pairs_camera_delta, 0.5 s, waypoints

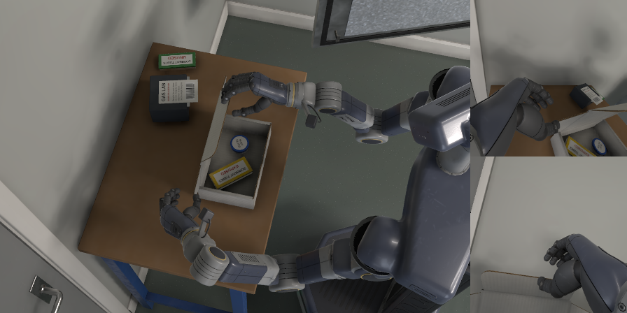R -9 -125 1507, -84 40 37, -54 -64 -54, 32, tips 15 23 124, 21 70 125, 4 70 125, -13 72 122, -27 73 109. L -121 98 1512, 21 -48 85, 97 22 -11, 32, tips 15 -23 124, 21 -71 126, 4 -71 125, -13 -72 122, -28 -74 110. Base. Camera 2525, -3 -41 -91

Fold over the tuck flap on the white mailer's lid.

R: position x=-2 y=+11 z=-1 rotation rx=+5.8 ry=-4.0 rz=+4.9 grip=+1 thumb thumb_x=+1 thumb_y=-1 thumb_z=+0 index index_x=+0 index_y=+0 index_z=+0 middle middle_x=+0 middle_y=+0 middle_z=+0 ring ring_x=+0 ring_y=+0 ring_z=+0 little little_x=+0 little_y=+0 little_z=+0 | L: grip=+1 thumb thumb_x=+0 thumb_y=-1 thumb_z=+0 index index_x=+0 index_y=+0 index_z=+0 middle middle_x=+0 middle_y=+0 middle_z=+0 ring ring_x=+0 ring_y=+0 ring_z=+0 little little_x=+0 little_y=+0 little_z=+0 | base forward=+0 left=+0 turn_left=+0.0
